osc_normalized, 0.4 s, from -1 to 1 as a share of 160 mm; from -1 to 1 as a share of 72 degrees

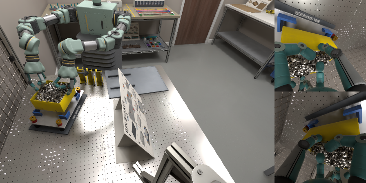R 727 -144 171, 42 8 -90, -53 83 -17, 11, tips 0 -3 148, 17 10 108, -16 10 108. L 728 22 172, 42 -7 -91, 52 83 18, 11, tips 0 2 148, 17 -9 108, -16 -10 108. Base. Camera 1279 432 767, -72 -4 -69, -12 99 6

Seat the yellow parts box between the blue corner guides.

[0.016, -0.004, -0.139, 0.002, 0.005, 0.009, 0.64, 0.000, 0.000, 0.000, 0.000, 0.000, 0.000, 0.000, 0.000, 0.000, 0.009, -0.005, -0.136, 0.000, -0.001, 0.005, 0.63, 0.000, 0.000, 0.000, 0.000, 0.000, 0.000, 0.000, 0.000, 0.000, 0.000, 0.000, 0.000]
